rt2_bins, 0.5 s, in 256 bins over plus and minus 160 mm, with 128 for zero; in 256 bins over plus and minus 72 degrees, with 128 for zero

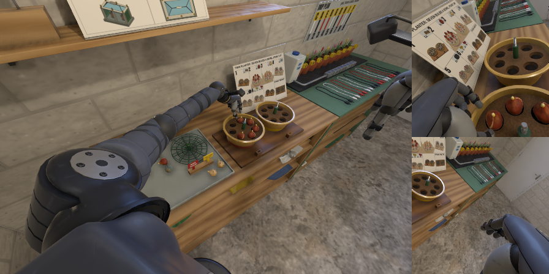R 553 -28 462, 0 0 -100, 100 0 0, 96, tips 15 -12 123, 21 106 124, 4 106 125, -13 107 122, -28 104 102. L 724 396 141, 11 -32 -94, -97 -24 -4, 24, tips 16 -20 124, 15 -74 125, 7 -43 67, -10 -42 58, -22 -41 53. Base. Head 43 47. Camera 109 53 698, 49 46 -73, 68 -73 0

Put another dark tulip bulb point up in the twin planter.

0 128 128 128 128 128 128 0 128 128 128 128 128 128 128 128 128 128 128 128 128 128 128 65 168 145 136 113 89 193 127 128 128 128 128 128 128 128 132 128 129 132 128 129 132 128 128 128 128 128
